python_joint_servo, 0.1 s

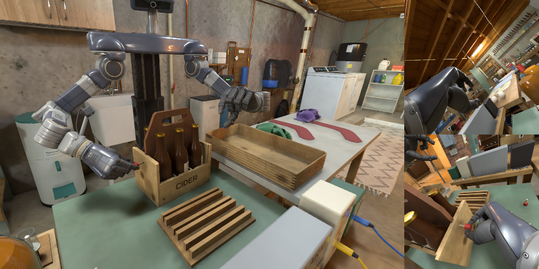R joints 87 53 -87 90 106 -62 0, 453 -239 134, -16 79 -59, 99 15 -7, 3, tips 16 34 124, 16 58 125, 7 45 63, -11 43 56, -22 42 51. L joints 25 60 -58 65 137 -40 -89, 640 -36 317, 40 -77 -49, -10 49 -86, 20, tips 15 -23 125, 15 -72 125, 6 -44 74, -10 -40 66, -21 -39 59. Torso joints 590. Base. Camera 1034 -359 463, -78 51 -36, 53 85 3
right.servo_j([1.517, 0.929, -1.525, 1.568, 1.859, -1.083, 0.008])
right.gripper.move(0.003)
right.move_thumb(0.016, 0.034, 0.124)
right.move_index(0.016, 0.058, 0.125)
right.move_middle(0.007, 0.045, 0.063)
right.move_ring(-0.011, 0.043, 0.056)
right.move_little(-0.022, 0.042, 0.051)
left.servo_j([0.433, 1.045, -1.018, 1.132, 2.389, -0.698, -1.546])
left.gripper.move(0.020)
left.move_thumb(0.015, -0.023, 0.125)
left.move_index(0.015, -0.072, 0.125)
left.move_middle(0.006, -0.044, 0.074)
left.move_ring(-0.010, -0.040, 0.066)
left.move_little(-0.021, -0.039, 0.059)
torso.move(0.590)
base.move(0.000, 0.000, 0.000)

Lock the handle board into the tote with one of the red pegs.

right.servo_j([1.468, 0.942, -1.499, 1.524, 1.885, -1.121, -0.036])
right.gripper.move(0.000)
right.move_thumb(0.017, 0.049, 0.119)
right.move_index(0.019, 0.043, 0.120)
right.move_little(-0.021, 0.041, 0.051)
left.servo_j([0.434, 1.045, -1.018, 1.133, 2.389, -0.698, -1.545])
left.gripper.move(0.019)
left.move_index(0.014, -0.072, 0.125)
left.move_ring(-0.010, -0.040, 0.065)
